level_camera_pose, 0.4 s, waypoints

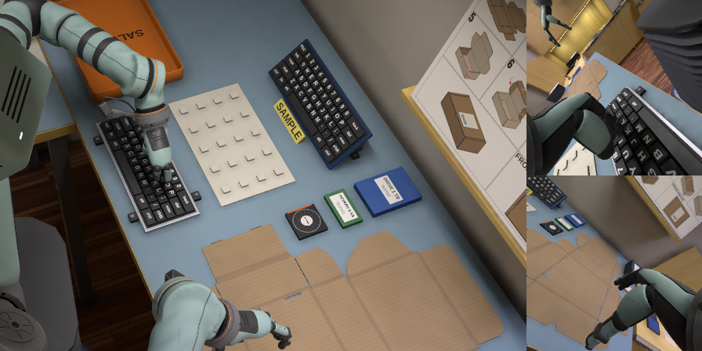R 61 1190 570, 0 100 0, 97 0 26, 81, tips 13 -10 103, 18 89 104, 3 90 105. L -105 1358 992, 0 100 0, -43 0 90, 0, tips 18 -37 68, 15 -37 104, 5 -37 63. Base. Camera 1393, 6 80 60, 100 -7 0
R515798393500600500597500526081t500500500i500500500m500500500 L474839498500600500457500590000t500500500i500500500m500500500 B500500500

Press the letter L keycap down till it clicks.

R515798392500600500597500526081 L475846495501600500457500590000t500500501i500499500m500501500
